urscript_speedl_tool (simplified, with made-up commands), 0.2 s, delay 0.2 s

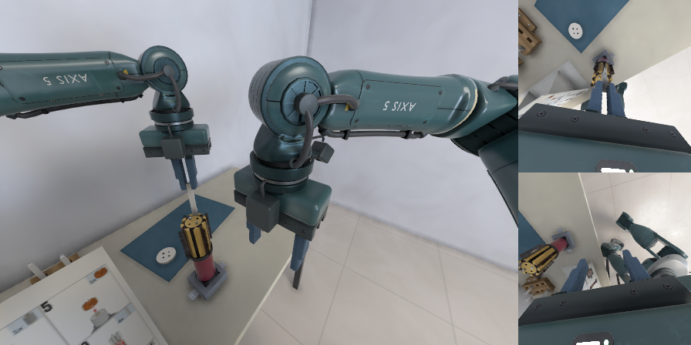R 23 227 174, -1 100 0, 80 1 -60, 64. L -152 203 314, -1 100 0, 99 1 15, 10. Base. Head -9 29. Camera 530, 0 49 87, 100 0 0

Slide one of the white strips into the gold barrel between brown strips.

right: speedl(in_tool([0.000, 0.000, 0.000, 0.00, 0.00, 0.00]), a=5)
right: rq_move(108)
left: speedl(in_tool([0.000, 0.000, 0.031, 0.00, 0.00, 0.00]), a=5)
left: rq_move(255)
set_base([0.000, 0.000, 0.00])
set_head([0.00, 0.00])
